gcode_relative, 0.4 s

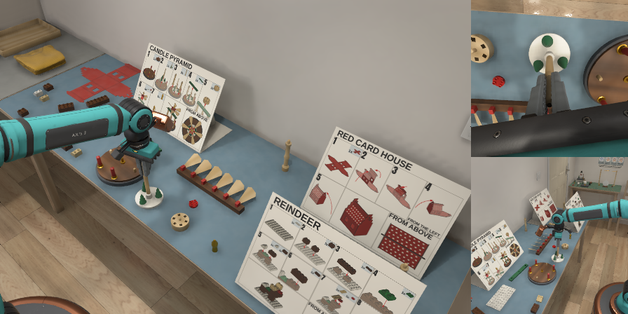R 605 -172 134, 0 0 -100, 0 100 0, 7. Base. Camera -153 -813 1081, 68 29 -68, 40 -91 1

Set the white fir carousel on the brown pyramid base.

G91 G1 X27.4 Y50.2 Z53.4 A0.0 B0.1 C-3.8 S0.0
